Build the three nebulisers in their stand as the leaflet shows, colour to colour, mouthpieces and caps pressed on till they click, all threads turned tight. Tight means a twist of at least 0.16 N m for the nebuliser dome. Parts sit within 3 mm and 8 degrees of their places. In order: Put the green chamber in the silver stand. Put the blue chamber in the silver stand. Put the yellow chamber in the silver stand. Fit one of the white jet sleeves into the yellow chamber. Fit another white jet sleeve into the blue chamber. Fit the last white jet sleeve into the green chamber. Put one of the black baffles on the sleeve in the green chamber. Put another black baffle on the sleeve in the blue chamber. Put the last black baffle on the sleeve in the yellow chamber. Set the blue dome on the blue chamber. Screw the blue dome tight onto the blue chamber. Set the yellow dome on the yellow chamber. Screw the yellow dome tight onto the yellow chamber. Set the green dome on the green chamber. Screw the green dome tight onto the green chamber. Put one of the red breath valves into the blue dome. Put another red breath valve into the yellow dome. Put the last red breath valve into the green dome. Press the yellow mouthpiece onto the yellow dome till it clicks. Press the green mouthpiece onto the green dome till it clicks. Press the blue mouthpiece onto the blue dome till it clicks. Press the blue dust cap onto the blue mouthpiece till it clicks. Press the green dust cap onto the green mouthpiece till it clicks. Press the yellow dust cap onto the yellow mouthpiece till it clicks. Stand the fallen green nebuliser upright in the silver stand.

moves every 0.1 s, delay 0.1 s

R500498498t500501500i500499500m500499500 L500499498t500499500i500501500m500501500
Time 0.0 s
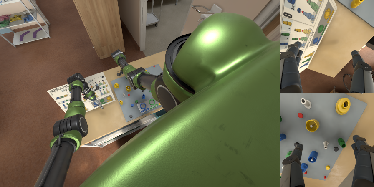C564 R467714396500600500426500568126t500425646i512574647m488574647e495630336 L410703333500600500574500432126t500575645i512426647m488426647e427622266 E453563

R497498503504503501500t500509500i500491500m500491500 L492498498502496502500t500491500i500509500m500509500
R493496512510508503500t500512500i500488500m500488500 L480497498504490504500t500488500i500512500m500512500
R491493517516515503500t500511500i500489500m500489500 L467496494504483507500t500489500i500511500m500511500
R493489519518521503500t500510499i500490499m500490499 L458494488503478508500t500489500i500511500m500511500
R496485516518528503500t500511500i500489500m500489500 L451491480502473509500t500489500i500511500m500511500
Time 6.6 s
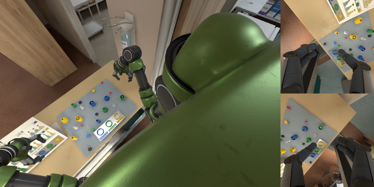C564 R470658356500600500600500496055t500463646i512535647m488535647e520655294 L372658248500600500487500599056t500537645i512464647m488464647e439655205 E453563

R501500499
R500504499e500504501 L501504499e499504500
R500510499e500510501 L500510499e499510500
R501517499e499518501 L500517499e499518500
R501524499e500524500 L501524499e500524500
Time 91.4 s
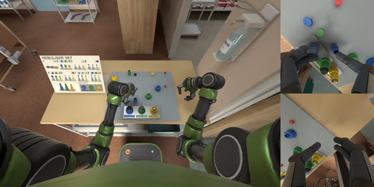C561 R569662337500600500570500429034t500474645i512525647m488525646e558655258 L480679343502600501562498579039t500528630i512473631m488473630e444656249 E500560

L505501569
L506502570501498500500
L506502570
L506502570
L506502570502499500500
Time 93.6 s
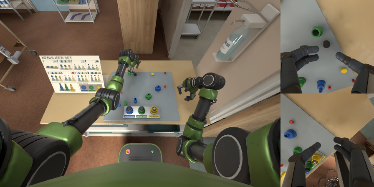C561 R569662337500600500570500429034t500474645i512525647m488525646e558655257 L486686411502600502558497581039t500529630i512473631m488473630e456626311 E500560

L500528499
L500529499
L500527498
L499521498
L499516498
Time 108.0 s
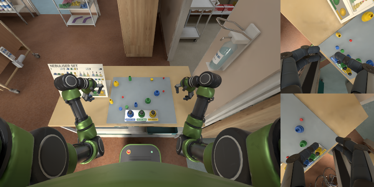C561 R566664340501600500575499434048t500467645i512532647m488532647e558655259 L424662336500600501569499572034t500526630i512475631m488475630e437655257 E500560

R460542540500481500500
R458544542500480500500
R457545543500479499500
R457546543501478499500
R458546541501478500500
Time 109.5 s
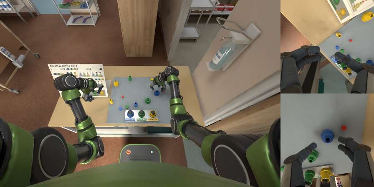C561 R534702373503600500600497491055t500463645i512535647m488536646e552647285 L424662336500600501569499572034t500526630i512475631m488475630e437655256 E500560

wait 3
R501499499
hold
hold
R501506499t500501500i500499500m500499500
R501515499t500505500i500496500m500496500
R501524499t500503500m500497500
R501529499t500503500
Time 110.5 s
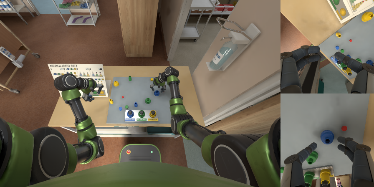C561 R534705373503600500600497491052t500465645i512534647m488534646e552647285 L424662336500600501569499572034t500526630i512475631m488475630e437655256 E500560

R501527499t500508499i500493499m500494499
R501521499t500505500i500496500m500495500
R501513499500500500500t500501500i500498500m500499500
Rt500506499i500494499m500495500
R500502499t500500501i500499500m500499500
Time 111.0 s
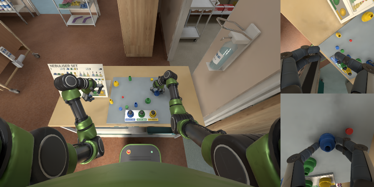C561 R534714373503600500600497491041t500471645i512529647m488530646e552647285 L424662336500600501569499572034t500526630i512475631m488475630e437655256 E500560

Rt500503500i500496500m500497500
Rt500503501i500496501m500496501
Rt500505500m500496500
Rt500499500i500499500m500495500
Rt500503499i500497499m500498499
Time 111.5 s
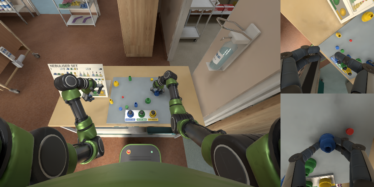C561 R534714373503600500600497491034t500474646i512525647m488526647e552646286 L424662336500600501569499572034t500526630i512475631m488475630e437656256 E500560

Rt500509497i500492497m500494498
Rt500516495i500489496m500491497
Rt500516495i500488497m500490497
Ri500488497m500490497
Rm500489497
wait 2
R500489499500498500500
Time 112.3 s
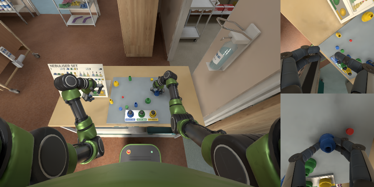C561 R534714373503600500600497491032t500476645i512524647m488524646e552646286 L424662336500600501569499572034t500526630i512475631m488475630e437655256 E500560

R498478497500495500500
R493462493500491500500
R485451486500487500500
R474449475500484500500
R463454465500482500500
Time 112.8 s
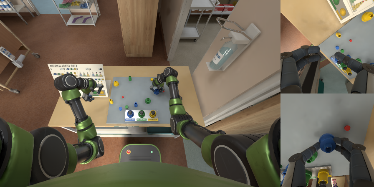C561 R532702371503600501600497501032t500476645i512524647m488524646e551647284 L424662336500600500569499572034t500526630i512475631m488475630e437655256 E500560

R454466457500481499500
R449476452500479499500
R446488449500478499500
R444495448499478500500
R444501448499478500500 L501499499
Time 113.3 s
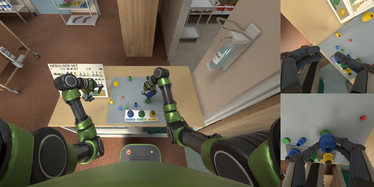C561 R513691354504600502596496528031t500476645i512524647m488524646e547651276 L424662336500600500569499572034t500526630i512475631m488475630e437655256 E500560

R444504448499478500500
R444505448500478500500
R445506448500479500500
R449506452500480500500
R455506457500482500500
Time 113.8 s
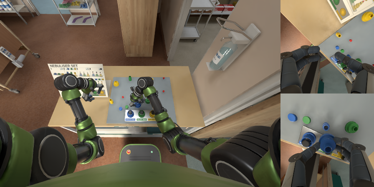C561 R490693334504600503583495555031t500476645i512524647m488524646e542653267 L424662336500600500569499572034t500526630i512475631m488475630e438655256 E500560

R465505467500484500500
R476505476499486500500
R486504486
R493502493500495501500
R498500497500498501500
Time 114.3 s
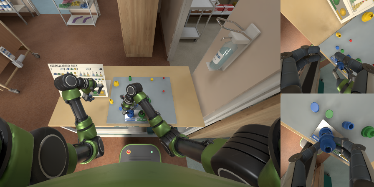C561 R479695323504600504571495570031t500476645i512524647m488524646e539653264 L425662336500600500569499572034t500526630i512475631m488475630e438655257 E500560

hold
hold
R501500499
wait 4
R500501500
R500503501499500501500
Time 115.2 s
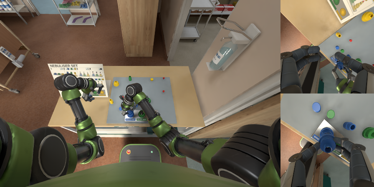C561 R478695323503600504570495571031t500476645i512524647m488524646e538653264 L424662336500600501569499572034t500526630i512475631m488475630e438655256 E500560

R499505502
R500506501498500501500
R500507500
R501507499
R501507499
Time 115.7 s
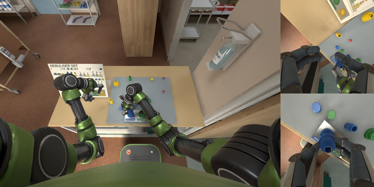C561 R478698323502600502570497571031t500476645i512524647m488524646e538653265 L424662336500600500569499572034t500526630i512475631m488475630e438655256 E500560

R501507499
R501507499
R501507499
R501505499
hold
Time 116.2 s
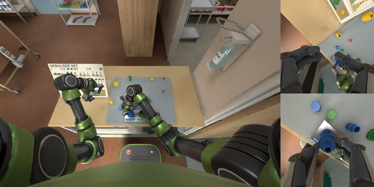C561 R478701323502600501570497571031t500476645i512524647m488524646e538653265 L424662336500600501569499572034t500526630i512475631m488475630e438655256 E500560

hold
hold
R501503499t500517494i500485495m500487496
R501505499500503500500t500524491i500479493m500481494
R501505500500520500500t500525490i500479492
R501505500500540500500m500480494
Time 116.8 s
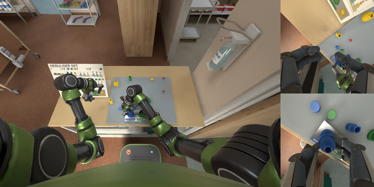C561 R478701323502600502572497570031t500476645i512523646m488524646e538653265 L424662336500600501569499572034t500526630i512475631m488475630e438656257 E500560

R501505500500556500500
R501505500500564500500
R501505500500567501500
R502505500501568501500
R502504500501568501500
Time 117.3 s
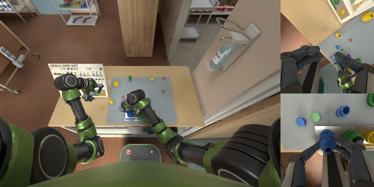C561 R478702324504600499600496501031t500476644i512523646m488524646e544655257 L424662336500600501569499572034t500526630i512475631m488475630e438656257 E500560

R502504500501565501500t500519493i500484495m500485495
R501501500501547501500t500506498i500494499m500495499
R501498499501527501500t500499500i500501500m500501500
Rt500498500i500502500m500502500
R501498499501505500500t500497500i500503500m500503500
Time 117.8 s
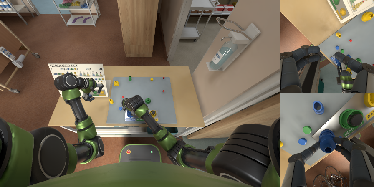C561 R478701324502600498579497439034t500474645i512524646m488525646e547656251 L424662336500600500569499572034t500526630i512475631m488475630e437655257 E500560

Rt500496500i500504500m500504500
Rt500493500i500507500m500506500
hold
Rt500497501
Rt500499501
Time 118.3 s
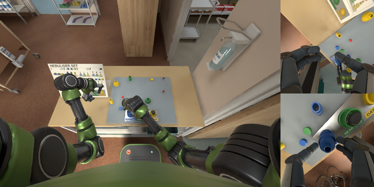C561 R478701324502600498577497436048t500467645i512532646m488532646e547656250 L424662336500600501569499572034t500526630i512475631m488475630e438656257 E500560

R500499499500497500500
R500499499500481500500
R500499499500463500500
R500499499500449500500
R500499499500442501500
R500499499500440501500
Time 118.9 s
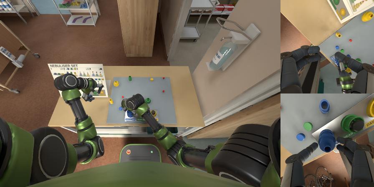C561 R478701324504600499593496463048t500467646i512532646m488532646e546656252 L424662336500600501569499572034t500526630i512475631m488475630e438655257 E500560

R500498499500439501500
R500499499500439501500t500507499i500495500m500495500
R500500499499442501500t500502500i500498500m500498500
R499500499499457501500t500510498i500493499m500493499
Rt500498500i500501500m500501500
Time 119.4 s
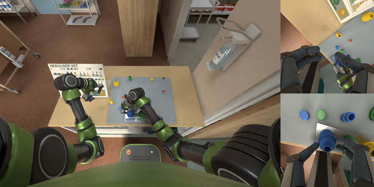C561 R478701323503600502590496543042t500470645i512530646m488530646e542654260 L424662336500600501569499572034t500526630i512475631m488475630e438655257 E500560

hold
Rt500502501i500497501m500498501
Rt500504501m500496501
hold
Rt500504500i500495500m500495500
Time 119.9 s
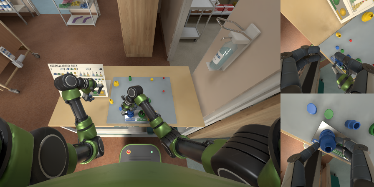C561 R478701323503600501579497561037t500473645i512527647m488527647e540654263 L424662336500600501569499572034t500526630i512475631m488475630e438655256 E500560

Rt500505499i500496499m500496499
Rt500515495i500489497m500489497
Rt500524490i500482494m500482494
Rt500526489i500480493m500480493
R501500499t500525489i500478492m500478492
R501502499
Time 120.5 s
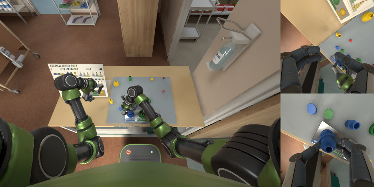C561 R478701323503600501579497561031t500477644i512525647m488525647e540654263 L424662336500600500569499572034t500526630i512475631m488475630e438656256 E500560

R501505499500503500500t500524490
R501505499500518500500
R501505499500537500500
R502505500500551500500
R502505500500558500500
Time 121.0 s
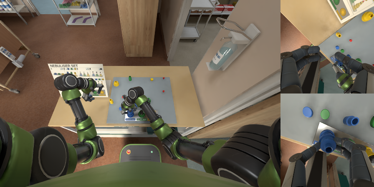C561 R477702324503600501591496542030t500477644i512524646m488524646e541654261 L424662336500600501569499572034t500526630i512475631m488475630e438656257 E500560

R502505500500560501500
R502505499501561501500
R502505499501562501500
R502504499501559501500t500519493i500484495m500484495
R502501499501543501500t500507498i500494499m500495499
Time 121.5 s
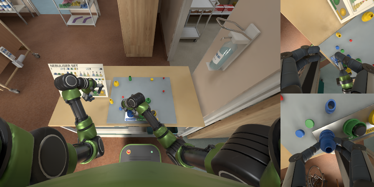C561 R478702324503600498592496462030t500477644i512524646m488524646e546656253 L424662336500600501569499572034t500526630i512475631m488475630e438656257 E500560

R502498499501525501500t500499500i500501500m500501500
Rt500498500i500502500m500502500
R501498499t500497500i500504500m500503500
Rt500497500i500504500m500504500
Rt500493500i500506500m500506500
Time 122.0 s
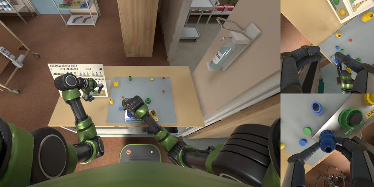C561 R478701324502600498577497437037t500473645i512527646m488527646e548656250 L424662336500600500569499572034t500526630i512475631m488475630e437655257 E500560

hold
Rt500496500
Rt500498501
R500499499500497500500
R500499499500481500500
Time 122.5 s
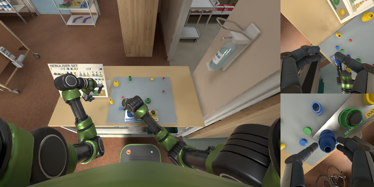C561 R478701324502600498577497436048t500467645i512532646m488532646e548656250 L424662336500600501569499572034t500526630i512475631m488475630e438655257 E500560

R501499498500463500500
R500499498500449500500
R500499499500443500500
R499499499500440501500
R500499500500439501500
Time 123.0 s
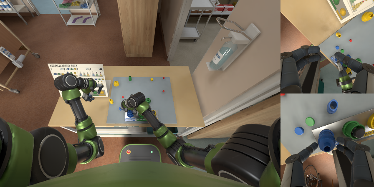C561 R478701324504600500599496486049t500466646i512532646m488532646e546656253 L424662336500600501569499572034t500526630i512475631m488475630e437655257 E500560

R500500499500439501500t500507499i500495500m500495500
R500500499499442501500t500502500i500498500m500498500
R499499499499457501500t500510498i500493499m500493499
R500499499t500498500i500501500m500501500
hold
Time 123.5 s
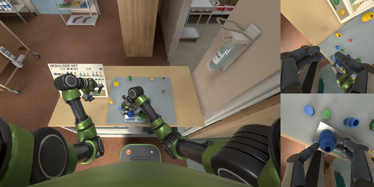C561 R478701323503600502582497557039t500472645i512528646m488528646e541654261 L424662336500600501569499572034t500526630i512475631m488475630e438655256 E500560

Rt500502501i500497501m500497501
Rt500504501
hold
Rt500505500i500495500m500495500
Rt500505498i500496499m500496499
Rt500515495i500488497m500489497
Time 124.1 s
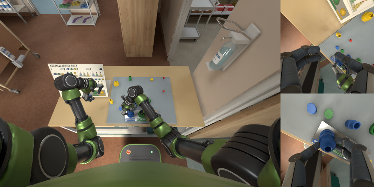C561 R478701323502600501579497561035t500474646i512526647m488526647e540654263 L424662336500600501569499572034t500526630i512475631m488475630e438655257 E500560

Rt500524490i500481494m500482494
Rt500526489i500479493m500480493
R501500499i500478492m500479492
R501502499
R501505499500503500500i500477492
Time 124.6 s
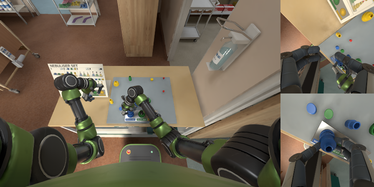C561 R478701323502600501579497561031t500477644i512525647m488524646e540654263 L424662336500600501569499572034t500526630i512475631m488475630e438655256 E500560

R501505499500518500500i500478492m500479493
R501505500500536500500
R501505500500551500500
R501505500500558500500
R502505500500561500500
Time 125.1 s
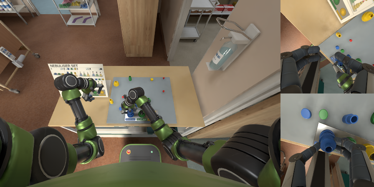C561 R477702324503600501594497535030t500477644i512525646m488524646e542655260 L424662336500600501569499572034t500526630i512475631m488475630e438656257 E500560

R502505500501561501500
R502505500501562501500
R502505500501559501500
R502504500501543501500
hold
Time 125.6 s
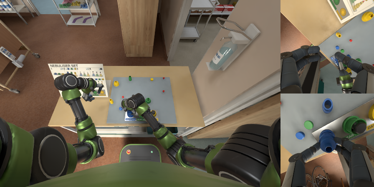C561 R478702324503600498589496455030t500477644i512525646m488524646e547656252 L424662336500600501569499572034t500526630i512475631m488475630e438656257 E500560

hold
hold
hold
hold
R502501499500501500500t500519493i500483495m500484495
